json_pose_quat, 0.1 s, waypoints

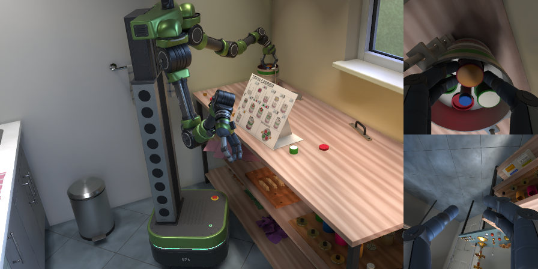R 351 -620 1014, 28 -42 -87, 36 88 -31, 36, tips 0 -27 145, 12 26 147, -12 26 147. L 531 780 922, 0 0 -100, 99 -12 0, 32, tips 0 25 145, 12 -24 147, -12 -24 146. Base. Camera 452 -1870 1762, -15 88 -45, 99 12 -9
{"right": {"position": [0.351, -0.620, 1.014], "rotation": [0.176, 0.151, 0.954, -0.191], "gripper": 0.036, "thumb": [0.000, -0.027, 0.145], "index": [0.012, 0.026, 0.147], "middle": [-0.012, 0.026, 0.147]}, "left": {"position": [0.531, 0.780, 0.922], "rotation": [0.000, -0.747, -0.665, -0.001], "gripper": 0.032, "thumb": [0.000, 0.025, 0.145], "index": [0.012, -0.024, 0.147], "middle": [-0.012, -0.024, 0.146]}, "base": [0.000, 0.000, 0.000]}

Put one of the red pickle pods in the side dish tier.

{"right": {"position": [0.351, -0.621, 1.015], "rotation": [0.177, 0.151, 0.954, -0.191], "thumb": [0.000, -0.027, 0.146]}, "left": {"position": [0.531, 0.780, 0.918], "rotation": [-0.002, -0.747, -0.665, 0.001], "gripper": 0.026, "thumb": [0.000, 0.024, 0.145], "index": [0.012, -0.023, 0.146], "middle": [-0.012, -0.023, 0.146]}, "base": [0.000, 0.000, 0.002]}
